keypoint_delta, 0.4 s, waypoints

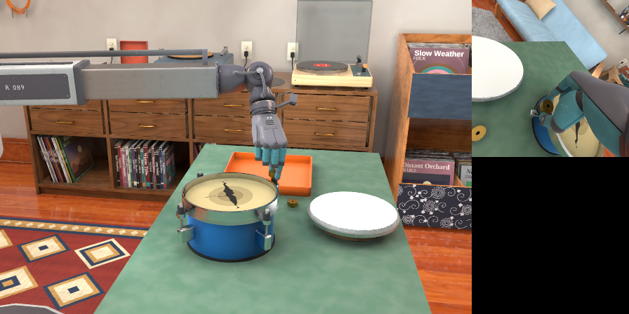R 94 449 1113, 0 100 1, 21 1 -98, 15, tips 15 24 122, 15 71 123, 6 36 86, -9 32 78, -18 32 70. Base. Camera 592, 0 35 94, 100 0 0

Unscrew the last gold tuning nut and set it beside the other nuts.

R501501501500500493495499501t500503500i500497500m500500500r500500500l500500501 B500500500
